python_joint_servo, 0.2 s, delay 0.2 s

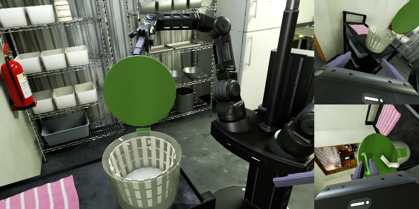R joints 1 -19 -24 94 39 70 6, 470 -339 468, 73 57 -38, -22 -33 -92, 20. L joints 96 15 68 105 33 65 77, 496 291 227, 44 -76 -48, -84 -54 9, 110. Torso joints 537. Camera 931 421 692, -52 -73 -45, -79 61 -7
right.servo_j([0.015, -0.323, -0.424, 1.640, 0.681, 1.214, 0.106])
right.gripper.move(0.020)
left.servo_j([1.669, 0.265, 1.186, 1.832, 0.584, 1.136, 1.350])
left.gripper.move(0.110)
torso.move(0.537)

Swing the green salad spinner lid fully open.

right.servo_j([0.043, -0.394, -0.495, 1.630, 0.733, 1.207, 0.087])
right.gripper.move(0.045)
